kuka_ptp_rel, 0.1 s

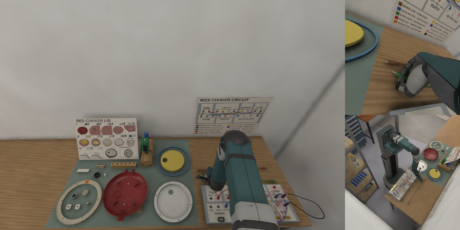R joints 0 79 103 -42 27, 558 25 -2, 11 27 -96, 93 -36 0, 0, tips 18 34 106, 19 56 108, 6 43 69. Torso joints 839. Base. Camera 24 182 998, 74 8 -66, 10 -99 0

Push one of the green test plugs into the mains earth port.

PTP_REL {A1 0.15, A2 0.75, A3 0.09, A4 -1.98, A5 3.76}
GRIP(0.0)
